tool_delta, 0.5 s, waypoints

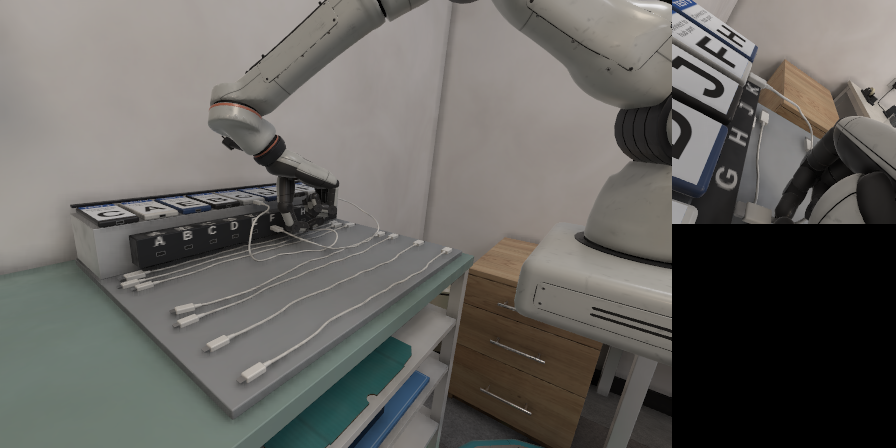R -48 213 693, 12 99 4, 80 -12 58, 0, tips 23 54 155, 27 71 157, 9 62 98, -14 58 88, -31 57 79. Base. Camera 254, 1 27 96, 100 -5 0

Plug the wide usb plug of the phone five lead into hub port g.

R513498498503499500500t502504498i501495497m500500500r500500499l500500500 B500500500
